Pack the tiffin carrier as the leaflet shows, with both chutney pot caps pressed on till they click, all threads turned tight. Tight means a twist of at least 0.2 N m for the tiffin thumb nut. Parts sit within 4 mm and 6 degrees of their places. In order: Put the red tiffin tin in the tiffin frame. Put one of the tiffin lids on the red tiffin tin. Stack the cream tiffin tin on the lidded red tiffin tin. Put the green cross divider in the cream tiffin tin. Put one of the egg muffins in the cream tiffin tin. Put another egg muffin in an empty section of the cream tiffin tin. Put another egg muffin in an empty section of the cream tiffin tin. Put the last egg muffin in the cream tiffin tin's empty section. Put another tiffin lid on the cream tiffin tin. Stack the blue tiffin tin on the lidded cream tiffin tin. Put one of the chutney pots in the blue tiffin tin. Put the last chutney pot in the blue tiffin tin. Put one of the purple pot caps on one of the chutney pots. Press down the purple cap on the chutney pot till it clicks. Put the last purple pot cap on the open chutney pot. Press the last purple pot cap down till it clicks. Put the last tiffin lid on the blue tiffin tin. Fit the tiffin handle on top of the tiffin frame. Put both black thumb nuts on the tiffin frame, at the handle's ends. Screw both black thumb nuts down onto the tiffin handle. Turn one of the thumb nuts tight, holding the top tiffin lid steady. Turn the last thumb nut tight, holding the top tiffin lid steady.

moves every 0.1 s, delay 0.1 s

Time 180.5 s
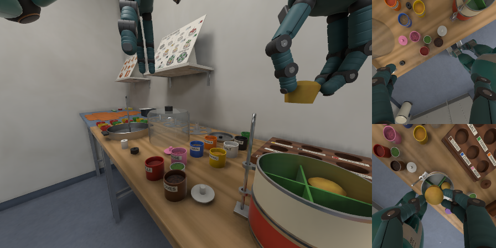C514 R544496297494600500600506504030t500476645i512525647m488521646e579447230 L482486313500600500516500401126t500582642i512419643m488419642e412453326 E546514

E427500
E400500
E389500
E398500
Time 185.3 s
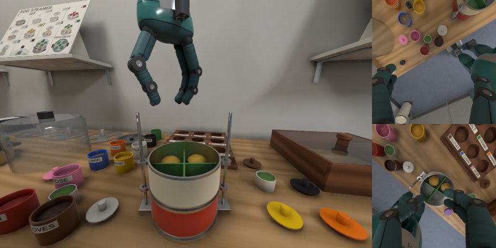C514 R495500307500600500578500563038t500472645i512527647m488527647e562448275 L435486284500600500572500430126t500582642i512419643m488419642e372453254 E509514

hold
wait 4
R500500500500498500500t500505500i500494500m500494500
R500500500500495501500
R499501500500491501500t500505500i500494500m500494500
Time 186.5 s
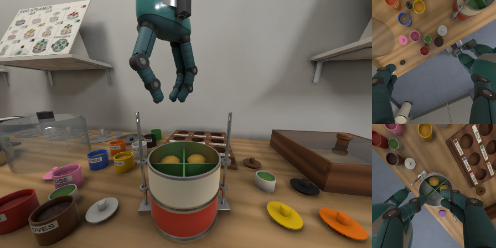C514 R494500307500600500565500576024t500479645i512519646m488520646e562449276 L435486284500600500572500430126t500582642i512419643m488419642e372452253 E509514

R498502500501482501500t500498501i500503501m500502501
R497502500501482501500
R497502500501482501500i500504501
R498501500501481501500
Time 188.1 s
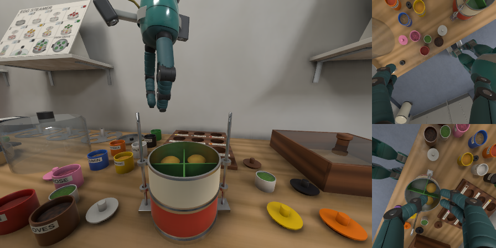C514 R490503307493600504459494591023t500479645i512520646m488519646e563455277 L435486284500600500572500430126t500582642i512419643m488419642e372453253 E509514

R498502500502482500500e500499500
R498501501502482500500
R498501501502482500500
R498502500502483500500
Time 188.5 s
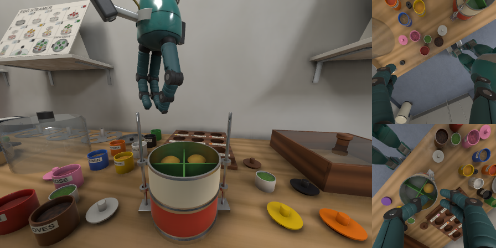C514 R489504308491599505436490576023t500479645i512520646m488519646e563456277 L435486284500600500572500430126t500582642i512419643m488419642e372453253 E509514

R498502500502484500500
R498502500502486500500
R499503500501489500500
R499507500501492500500
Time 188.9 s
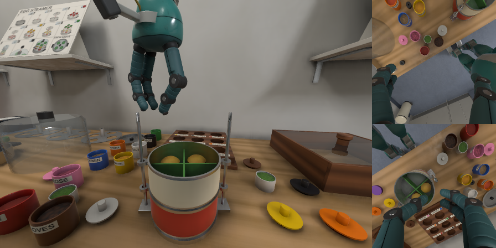C514 R488504308490599506419488558023t500479645i512520646m488519646e563457277 L435486284500600500572500430126t500582642i512419643m488419642e371453253 E509514

R499513500501496500500
R500524499500498500500
R501530499
R500521500
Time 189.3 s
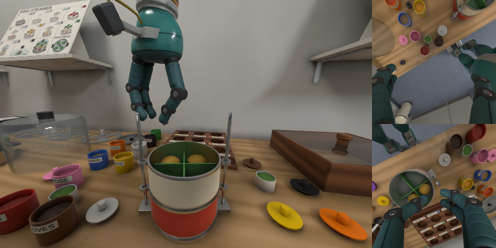C514 R488511308490599506415488551023t500479645i512520646m488519646e564461278 L435486284500600500572500430126t500582642i512419643m488419642e372453253 E509514

hold
R500500500
hold
R500503500
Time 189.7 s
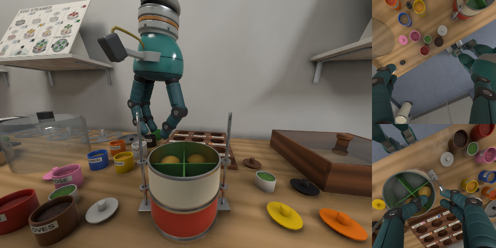C514 R488516308490599506415488551023t500479645i512520646m488519646e564464278 L435486284500600500572500430126t500582642i512419643m488419642e372453253 E509514

R500515500
R500527500
R500526500e502511501
R500517499
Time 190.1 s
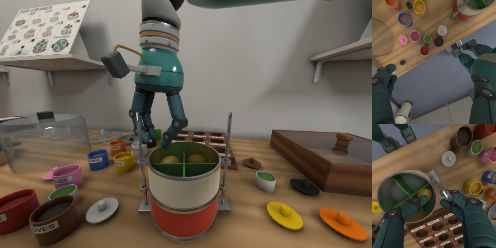C514 R488522308490599506415488551023t500479645i512520646m488519646e564468279 L435486284500600500572500430126t500582642i512419643m488419642e372453253 E509514

R500509500
R500506500
R500504500
R500503500
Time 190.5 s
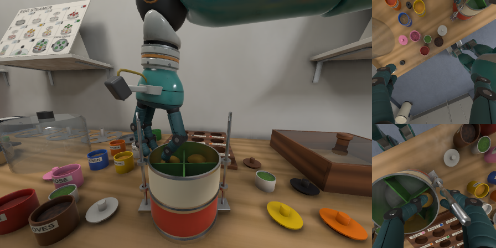C514 R488527308490599506415488551023t500479645i512520646m488519646e564470279 L435486284500600500572500430126t500582642i512419643m488419642e372452253 E509514

R500503501t500499501
R501502503
R502502503
R502502503
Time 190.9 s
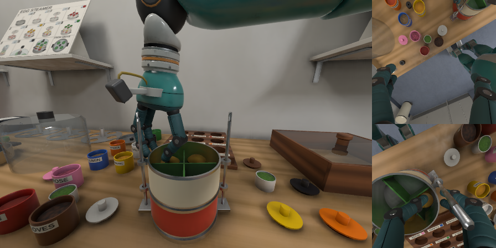C514 R488528308490599506415488551023t500480645i512520646m488519646e564470279 L435486284500600500572500430126t500582642i512419643m488419642e372452254 E509514

Rt500498501
R501501502
R501499501
R501496500t500498501
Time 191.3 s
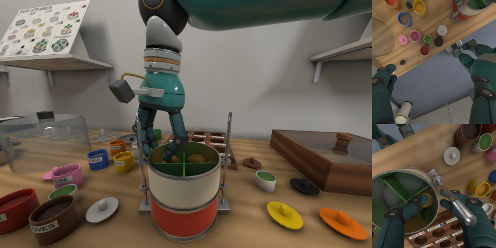C514 R489528309490599506415488551023t500480645i512520646m488519646e564470279 L435486284500600500572500430126t500582642i512419643m488419642e372453254 E509514

R500492500
R500487500t500500499
R500479501500500499500t500501499
R500471501499500498500
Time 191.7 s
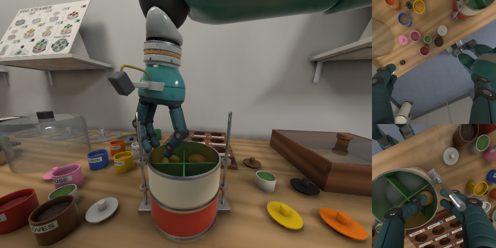C514 R489525309490599506415488551024t500478646i512520646m488519646e565469279 L435486284500600500572500430126t500582642i512419643m488419642e371452253 E509514

R499464501497500496500
R499461501497500495500
R499464500497500495500
R499470500497501496500
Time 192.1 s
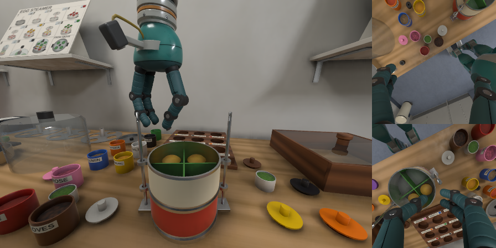C514 R489510309495600503414494551024t500479645i512520646m488519646e560460278 L435486284500600500572500430126t500582642i512419643m488419642e372452253 E509514

R500479501498500497500e489484496
R500486501499500498500
R500493500
hold
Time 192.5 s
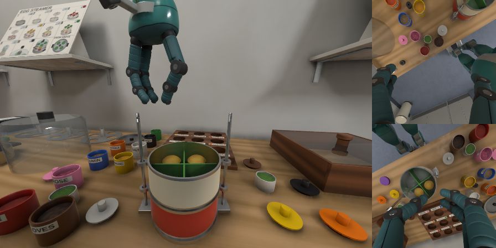C514 R489500309499600500414499552024t500479645i512520646m488519646e555454277 L435486284500600500572500430126t500582642i512419643m488419642e372453253 E509514

hold
hold
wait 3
B502498500
B509491500
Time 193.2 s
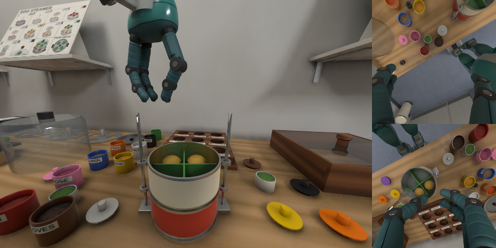C514 R489500309499600500415500552024t500479645i512520646m488519646e555454277 L435487284500600500572500430126t500582642i512419643m488419642e372453253 E509514

B517482499
R504501503500500500500 B524476498
B526474498
R501500501 B524476499
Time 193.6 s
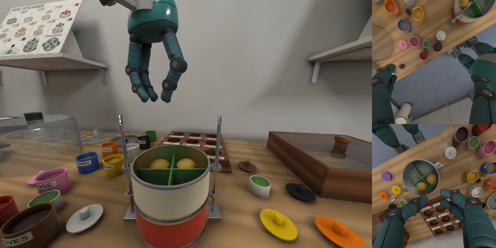C514 R489500309500600500415500552024t500479645i512520646m488519646e555454277 L435487284500600500572500430126t500582642i512419643m488419642e372453254 E509514

B518482500
B509491500
hold
hold
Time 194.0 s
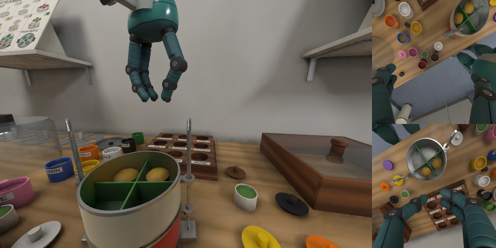C515 R489500309499600500415500552024t500479645i512520646m488519646e554453276 L435486284499600500572500430126t500582642i512419643m488419642e371453253 E509514

hold
hold
hold
hold
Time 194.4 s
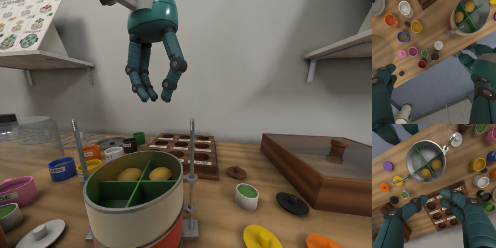C514 R489500309500600500415500552024t500479645i512520646m488519646e555453277 L435487284500600500572500430126t500582642i512419643m488419642e372453253 E509514

hold
R506501498t500498500i500502500m500503500
R514502496500501500500t500490500i500511500m500511500
R524504493500502500500t500489500i500511500m500511500
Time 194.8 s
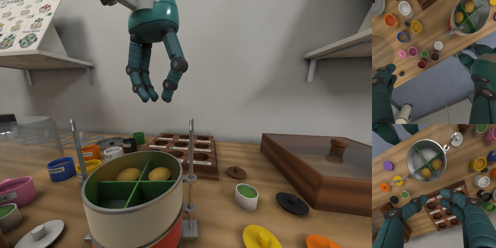C514 R490500309500600500415500552024t500479645i512520646m488520647e557454277 L435487284500600500572500430126t500582642i512419643m488419642e372453253 E509514

R532505489499503500500t500492500
R541506486499503500500
R547507485499503500500
R549508484499504500500e550503487
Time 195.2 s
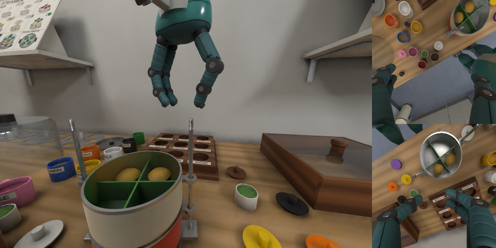C514 R503502304500600500417500555045t500468645i512531647m488530647e572456276 L435487284500600500572500430126t500582642i512419643m488419642e372453253 E509514

R550508484499504499500
R550507484499504499500
R550507484499504500500
R550508484499504500500
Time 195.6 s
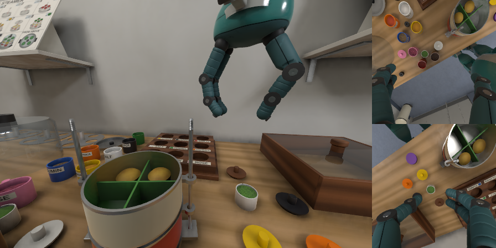C514 R525505298500600500420500560046t500468645i512531647m488531647e593457269 L435487284500600500572500430126t500582642i512419643m488419642e371453253 E509514

R550508484499504499500
R549508484499504499500
R549508484499504499500
R550508484499503500500e535499460
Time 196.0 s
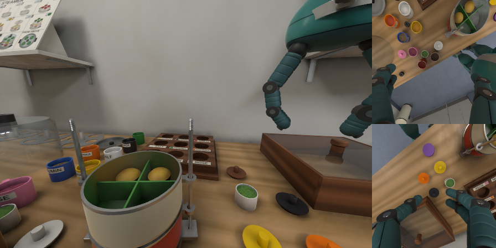C514 R547509291500600499424501565046t500468645i512531647m488531647e612460256 L435487284500600500572500430126t500582642i512419643m488419642e371453253 E509514

R550507484499503500500
R550507484499504499500
R549508484499504499500
R549508484499504500500
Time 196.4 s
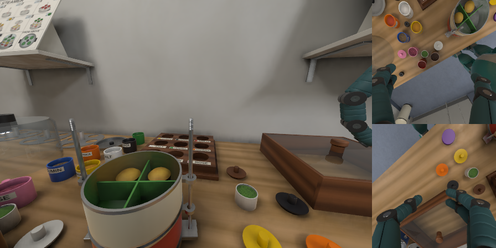C514 R570512283501600498428501569046t500468645i512531647m488531647e627460237 L435486284500600500572500430126t500582642i512419643m488419642e371453253 E509514

R550508484499504500500
R550508484499504499500
R550508484500504499500
R550508484500504499500
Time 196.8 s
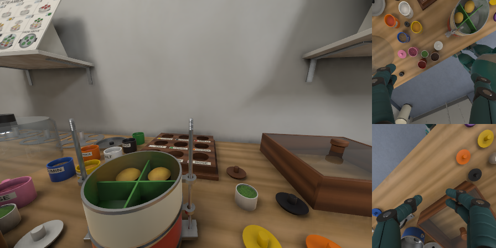C514 R592516276501600497432502573046t500468645i512531647m488531647e634458217 L435486284500600500572500430126t500582642i512419643m488419642e371453253 E509514

R550508484500504499500
R550508484499504499500
R550508484499504500500
R550508484500504500500
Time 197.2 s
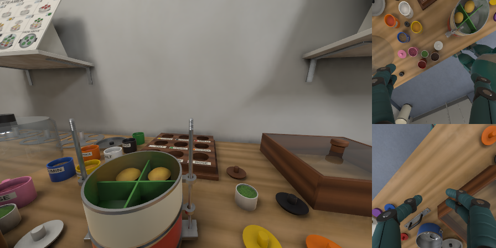C514 R614519269501600497436503577046t500468645i512531647m488531647e636454200 L435486284500600500572500430126t500582642i512419643m488419642e371453253 E509514

R550507484500504499500
R550508484500504499500
R549508484500503499500
R550508484500503499500
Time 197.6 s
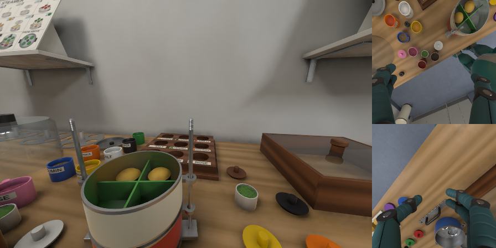C514 R636523262501600497441503581046t500468645i512531647m488531647e635451191 L435487284500600500572500430126t500582642i512419643m488419642e371453253 E509514

R550509484499504499500
R550509484499504499500
R549509484500504499500
R549508484500504499500
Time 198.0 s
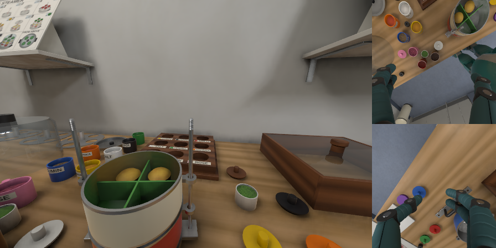C514 R658527255501600496446504584046t500468645i512531647m488531647e634451189 L435487284500600500572500430126t500582642i512419643m488419642e371453253 E509514

R550508484500504499500
R550509485499504499500
R550510484499504499500
R549510485500503499500
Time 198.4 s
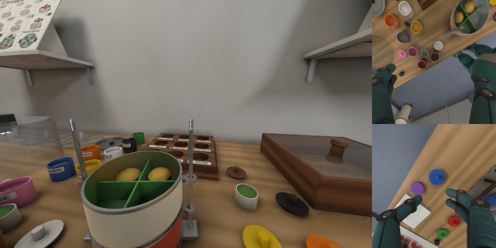C514 R680530248501600495451505587046t500468645i512531647m488531647e636455193 L435486284500600500572500430126t500582642i512419643m488419642e372453253 E509514

R547508485500503498500
R542507487499503498500e502522529
R535506490499503499500e499524535
R525503495500502499500
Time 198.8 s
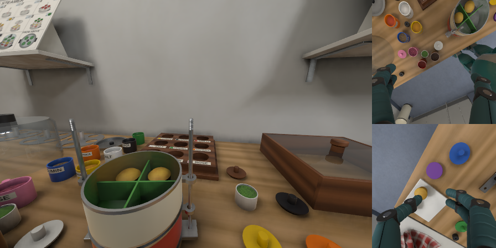C514 R700535241502600495455505589046t500468645i512531647m488531647e638465203 L435486284500600500572500430126t500582642i512419643m488419642e371453253 E509514

R515503496
R508500498
hold
R500500500
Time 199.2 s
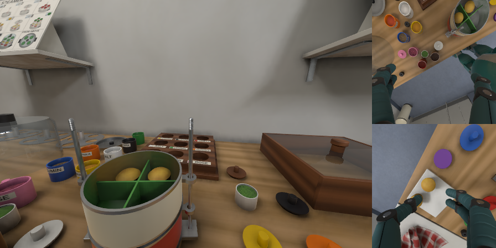C514 R708536239502600495457505590046t500468645i512531647m488531647e637473215 L435486284500600500572500430126t500582642i512419643m488419642e371453253 E509514

hold
hold
hold
hold
R500504497
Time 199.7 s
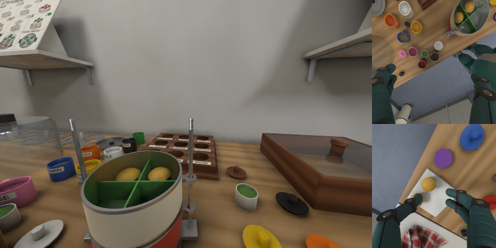C514 R708536239502600495457506590046t500468645i512531647m488531647e637473214 L435486284500600500572500430126t500582642i512419643m488419642e372453253 E509514

R500509493
R500515489500501499500
R499520488
R499520492500500500500
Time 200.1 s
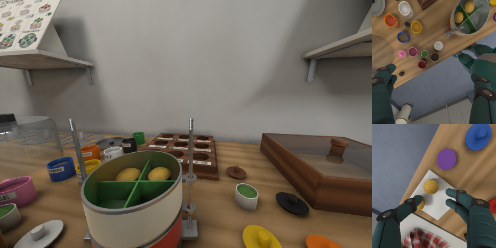C514 R708539237503600495458506590046t500468645i512531647m488531647e638473210 L435486284500600500572500430126t500582642i512419643m488419642e372453253 E509514

R500517498
R500514501
R500509500
R500504500
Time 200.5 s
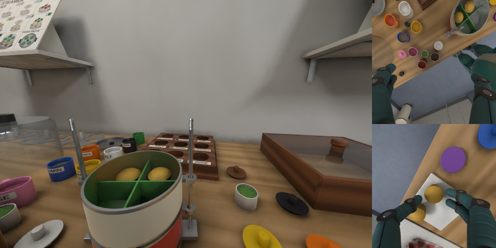C514 R707547235503600494458506590046t500468645i512531647m488531647e638476209 L435486284500600500572500430126t500582642i512419643m488419642e371453253 E509514

hold
R500501500
hold
Rt500504500i500496500m500496500
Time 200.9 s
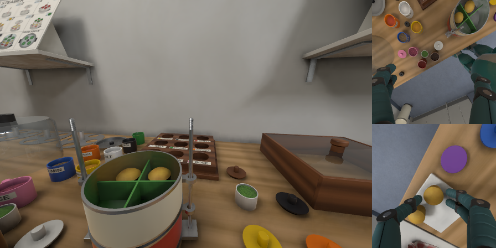C514 R708548235503600495458506590046t500468645i512531647m488531647e638476209 L435486284500600500572500430126t500582642i512419643m488419642e372453253 E509514

Rt500505500i500495500m500495500
Rt500505500i500495500m500495500
Rt500505500i500495500m500495500
Rt500501500i500499500m500499500
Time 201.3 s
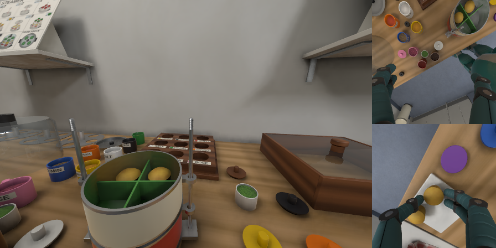C514 R707548235503600495458506590037t500472645i512527646m488527647e638476209 L435486284500600500572500430126t500582642i512419643m488419642e372453253 E509514

Rt500503499i500498499m500498499
R500499500
R500495500t500503499i500497499m500498499
R499490500m500499500
